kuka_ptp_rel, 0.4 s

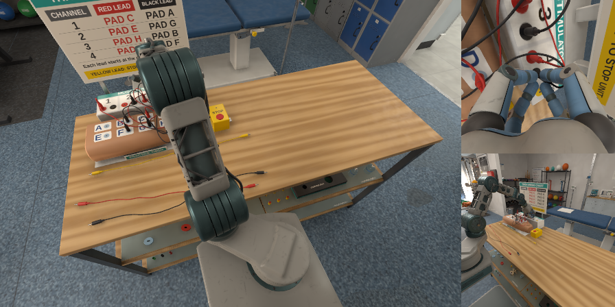R joints -46 38 29 91 8 28 58, 737 150 959, 54 -6 -84, 45 -82 35, 13, tips 0 -14 156, 17 0 157, 0 18 157, -12 0 155. Torso joints 565. Base. Head -18 56. Camera 8 142 1526, 53 -17 -83, -31 -95 0

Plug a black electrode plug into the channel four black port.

PTP_REL {A1 0.10, A2 -0.04, A3 0.40, A4 0.00, A5 -0.05, A6 -0.40, A7 0.02}
GRIP(0.3)
SET_thumb({thumb_x 0.0, thumb_y 1.1, thumb_z -0.9})
SET_middle({middle_x 0.0, middle_y -1.2, middle_z -0.6})
SET_ring({ring_x 0.9, ring_y 0.0, ring_z -0.5})
